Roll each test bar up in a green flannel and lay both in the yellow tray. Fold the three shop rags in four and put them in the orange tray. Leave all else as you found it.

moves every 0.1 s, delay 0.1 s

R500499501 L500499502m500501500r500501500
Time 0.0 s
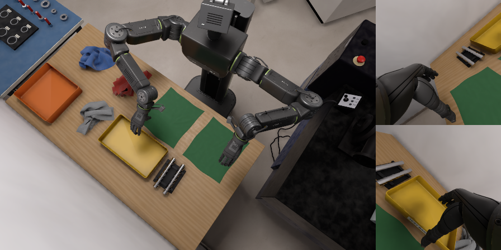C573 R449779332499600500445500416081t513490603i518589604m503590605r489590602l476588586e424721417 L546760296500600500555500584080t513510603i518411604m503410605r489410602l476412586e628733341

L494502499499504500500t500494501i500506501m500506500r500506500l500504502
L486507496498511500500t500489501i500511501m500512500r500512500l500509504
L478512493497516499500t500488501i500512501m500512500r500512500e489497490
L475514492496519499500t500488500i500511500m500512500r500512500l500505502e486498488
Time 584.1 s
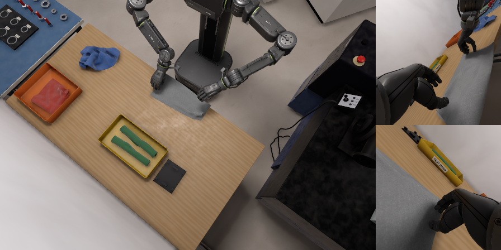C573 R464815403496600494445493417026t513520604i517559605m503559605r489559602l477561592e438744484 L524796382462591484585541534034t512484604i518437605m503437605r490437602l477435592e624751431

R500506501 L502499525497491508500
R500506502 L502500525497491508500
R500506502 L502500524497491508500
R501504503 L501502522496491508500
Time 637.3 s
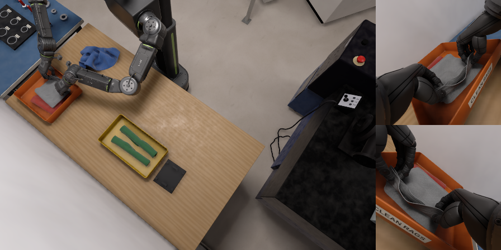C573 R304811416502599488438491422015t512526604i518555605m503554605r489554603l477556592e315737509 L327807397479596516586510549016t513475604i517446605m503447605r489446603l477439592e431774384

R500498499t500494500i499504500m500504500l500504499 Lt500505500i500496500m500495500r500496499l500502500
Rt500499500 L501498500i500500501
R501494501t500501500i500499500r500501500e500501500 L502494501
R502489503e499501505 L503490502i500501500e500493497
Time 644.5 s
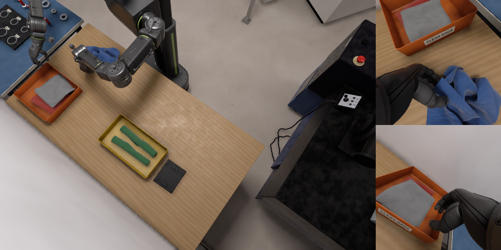C573 R306786426502599488438491422024t512521604i517558605m503558605r489558602l477560591e316726524 L358807436508576564548441565029t513481605i518440605m503440605r489439602l477435592e426740382

L500496500t500494499i500505500m500505500r500505500l500504500
L501497500t500494499i500505500m500505500r500505500l500504500
L501497500i500505500m500505500r500505500l500504500
Lt500497500i500505500m500505500r500505500l500505500
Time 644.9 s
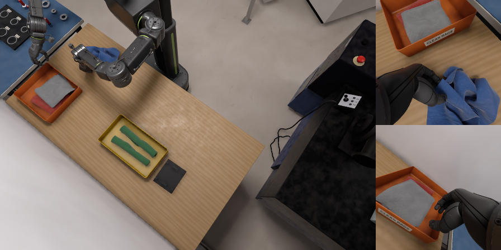C573 R306786426502599488438491422024t512521604i517558605m503558605r489558602l477560591e316726524 L357807436508576564548441565017t513475604i518445605m503445605r489445602l476440592e426740382

Lt500498500i500505500m500505500r500505500l500506500
Lt500497500i500505500m500505500r500505500l501506500
Lt500497500i500505500m500505500r500505500l501506500
Lt500496500i500506500m500505500r500505500l500506500
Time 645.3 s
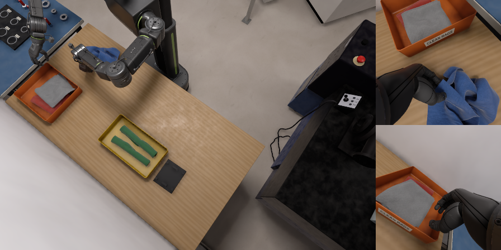C573 R306786426502599488438491422024t512521604i517558605m503558605r489558602l477560591e316726524 L357806436508576564548441565007t513472604i518452606m503452605r489451602l477447592e426740382

L501499500t500496500i500506500m500506500r500505500l500506500
Lt500496500i500506499m500506500r500505500l500506500
Lt500496500i500507498m500506500r500506500l500506500
Lt500494500m500505499r500506500l500506499
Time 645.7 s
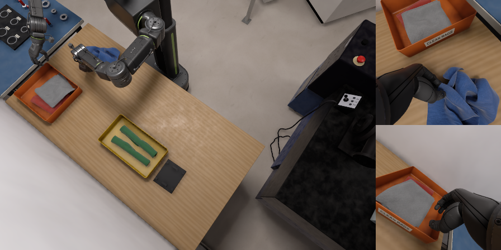C573 R306786426502599488438491422024t512521604i517558605m503558605r489558602l477560591e316726524 L357806436508576564548441565001t513470605i518457606m503458606r489458602l477455592e426740382

Lt500494500l500505499
L502499500t501482494i498509497m501506497
Lt503468484i497517492m502510495
Lt505459474i497524487m502513492
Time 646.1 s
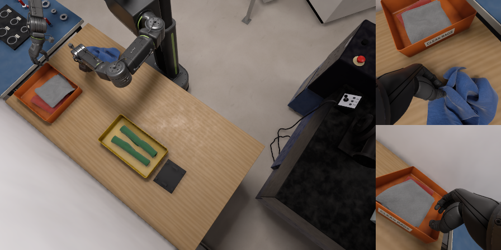C573 R306786426502599488438491422024t512521604i517558605m503558605r489558602l477560591e316726524 L357806436508576564548441565000t513469606i518457606m503460606r489462602l476460591e427739382

hold
Lm503511493
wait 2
L501489500495503500500
L501479500490506501500e495477507
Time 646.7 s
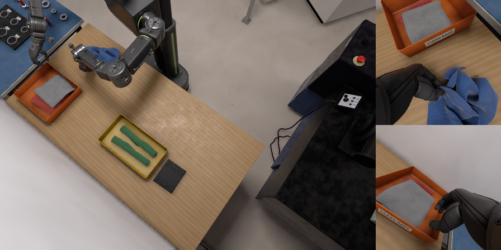C573 R306786426502599488438491422024t512521604i517558605m503558605r489558602l477560591e316726524 L358806436508577564548441565000t513467605i518457606m503461606r489462602l476460591e426739382

L502472500486508501500
L503470499484509501500
L503468495483510502500
L503466490483511502500e502465511
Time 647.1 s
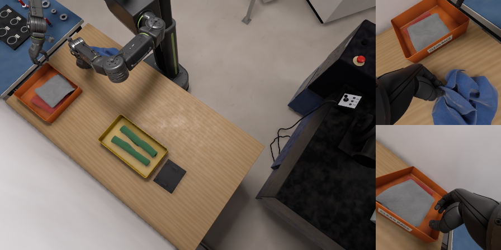C573 R306786426502599488438491422024t512521604i517558605m503558605r489558602l477560591e316726524 L358797435512586549555453569000t513467605i518457606m503461606r489462602l476460591e425728385

L504465487482512503500e506459513
L505465486482513503500e509460513
L505465486482513503500e511459516
L505468486483512502500e512463516
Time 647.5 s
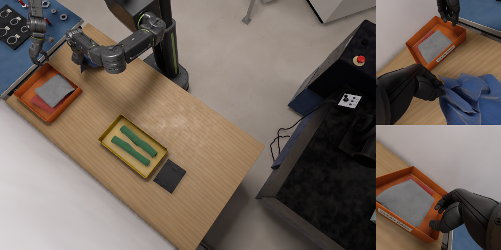C573 R306786426502599488438491422024t512521604i517558605m503558605r489558602l477560591e316726524 L359785430515595528566470568000t513467605i518457606m503461606r489462602l476460591e428714390

L504477490488509501500
hold
hold
hold
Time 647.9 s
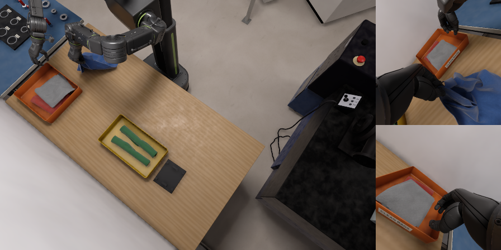C573 R306786426502599487438491422024t512521604i517558605m503558605r489558602l477560591e316727524 L360778426516598514573479565000t513467605i518457606m503461606r489462602l476460591e430708393

hold
hold
hold
hold
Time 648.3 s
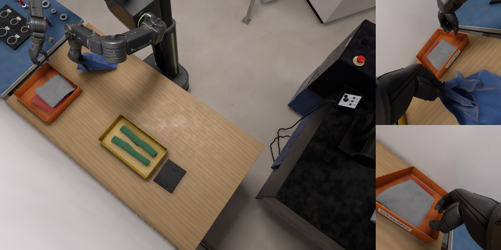C573 R306786426502599488438491422024t512521604i517558605m503558605r489558602l477560591e316727524 L360778426516598514573479565000t513467605i518457606m503461606r489462602l476460591e430708393

hold
hold
hold
hold
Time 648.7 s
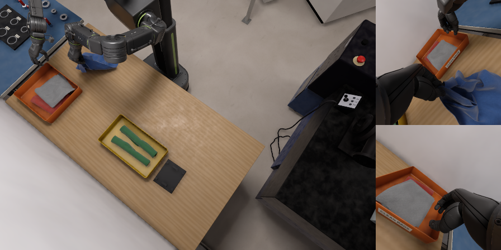C573 R306786426502599488438491422024t512521604i517558605m503558605r489558602l477560591e316727524 L360778426516598514573479565000t513467605i518457606m503461606r489462602l476460591e430708393

hold
hold
hold
hold
